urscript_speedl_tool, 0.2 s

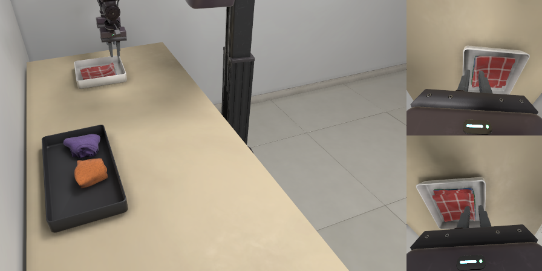R -459 666 1678, 1 98 -18, 94 5 34, 20. L -411 667 1539, -9 99 10, -94 -5 -34, 20. Base. Camera 803, 0 60 80, 100 0 0

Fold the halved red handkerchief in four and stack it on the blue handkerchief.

speedl(in_tool([-0.012, 0.088, -0.081, 0.00, 0.00, 0.00]), a=5) # right
rq_move(126) # right
speedl(in_tool([0.050, -0.089, -0.094, 0.00, 0.00, 0.00]), a=5) # left
rq_move(125) # left
set_base([0.000, 0.000, 0.00])
